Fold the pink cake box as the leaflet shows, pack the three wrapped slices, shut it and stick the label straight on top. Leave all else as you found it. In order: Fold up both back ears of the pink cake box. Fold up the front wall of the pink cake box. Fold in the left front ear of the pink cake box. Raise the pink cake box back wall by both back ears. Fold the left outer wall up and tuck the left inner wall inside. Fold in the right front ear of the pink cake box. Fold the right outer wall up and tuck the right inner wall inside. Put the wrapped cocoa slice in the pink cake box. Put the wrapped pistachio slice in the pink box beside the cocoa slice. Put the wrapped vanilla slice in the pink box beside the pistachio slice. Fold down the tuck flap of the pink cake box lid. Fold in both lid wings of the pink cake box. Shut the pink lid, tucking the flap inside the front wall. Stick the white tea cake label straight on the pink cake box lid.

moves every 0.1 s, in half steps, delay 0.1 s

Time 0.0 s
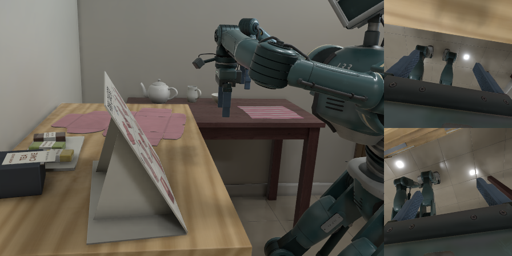C516 R553559596500600500497500600110e606537638 L527565514500600500497500600110e543521443

hold
R500494500e500494500 L500494500
R500480500e500480500 L500480500e500480500
R500464500e500466500 L500464500e500464500
R500452500e496460499 L500452500e500456500
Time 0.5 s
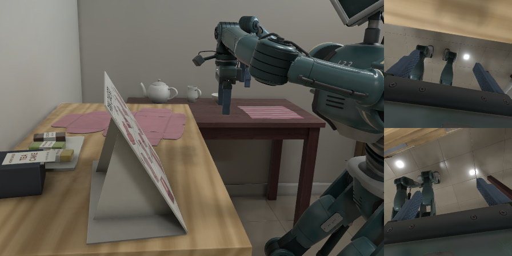C516 R553556596500600500497500600110e606535638 L527562514500600500497500600110e543519443

R500448500e496456499 L500448500e502452501
R500454500e500456500 L500452500e500454500
R500464500e504456501 L500466500e500460500
R500484500e507470501 L500484500e498478499
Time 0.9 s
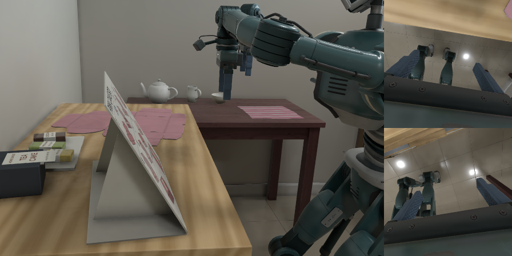C516 R553545596500600500497500600110e605524638 L527551514500600500497500600110e544507443

hold
hold
R500498500
hold
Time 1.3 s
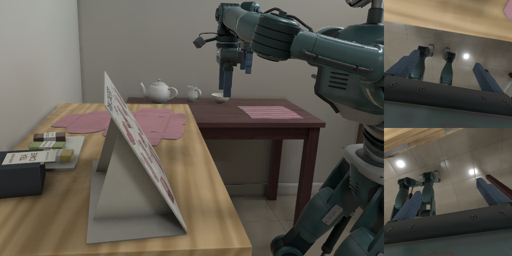C516 R553545596500600500497500600110e606522638 L527551514500600500497500600110e543507443

hold
B500499500
B501497500
B501493501
B502490501
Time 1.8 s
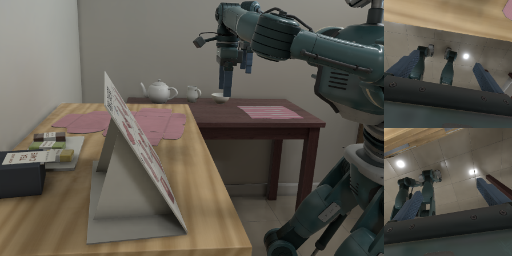C516 R553544597500600500497500600110e605523640 L526550515500600500497500600110e543507444

B503487501
B503485501
B504482502
B504479502
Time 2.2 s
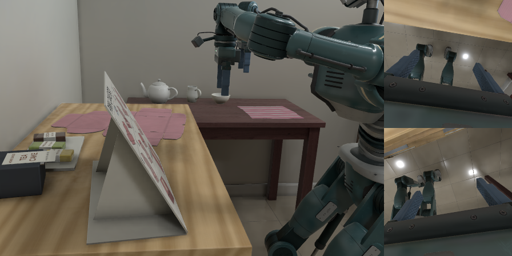C516 R551544602500600500496500600110e603523646 L525550520500600500496500600110e542507450

B505476502
B505474503
B506472503
B506470503
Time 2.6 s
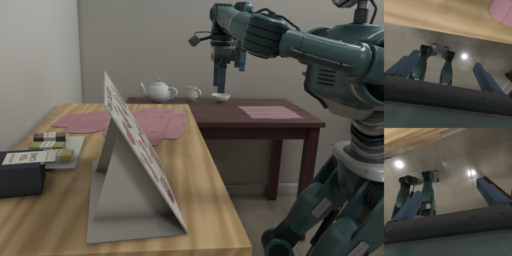C516 R548544611500600500496500600110e601523654 L523550529500600500496500600110e540507457

B507468503
B507466503
B507464504
B508463504
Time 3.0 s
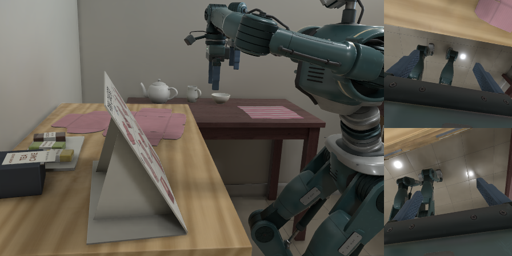C516 R544544624500600500495500600110e596523667 L519550541500600500495500600110e537507470

B508462504
B508461503
B508460504
B508459504
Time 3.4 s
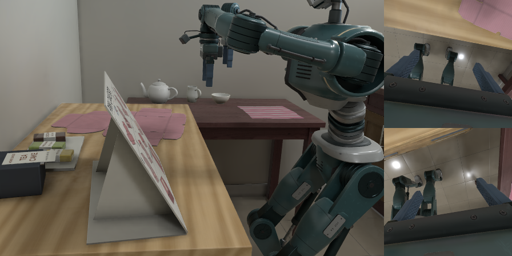C516 R539544639500600500493500600110e590523682 L515550556500600500494500600110e534507485

B508460504
B509460504
B509460504
B508460504
